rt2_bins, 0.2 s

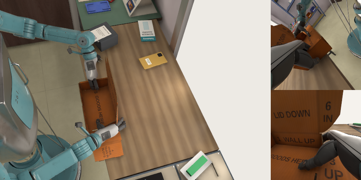R 435 -63 812, 23 71 -67, 97 -17 16, 92, tips 30 -7 123, 21 100 125, 4 98 125. L 405 157 821, 9 -2 -100, 4 100 -1, 5, tips 17 -53 119, 23 -73 128, 4 -74 124. Base. Camera 330 -554 1883, 21 49 -84, 95 -29 6

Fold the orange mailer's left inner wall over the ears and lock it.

0 128 128 128 128 128 128 22 128 128 128 128 128 128 128 128 128 128 128 128 128 128 128 165 128 133 129 127 126 128 129 127 127 128 128 128
